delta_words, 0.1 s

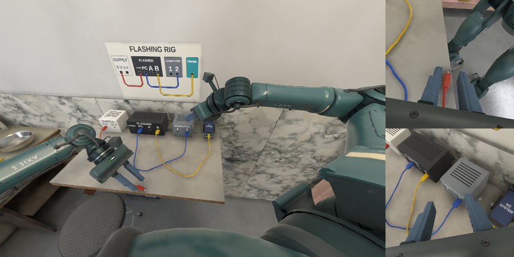R 1 272 415, -53 67 52, 70 0 71, 46. L -181 396 213, 66 70 -28, -39 -1 -92, 24. Base. Head -25 39. Camera 436, 0 63 78, 100 0 0

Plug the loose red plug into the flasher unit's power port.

R right 0 L down 17 away 1 tipaway 0 B500500500
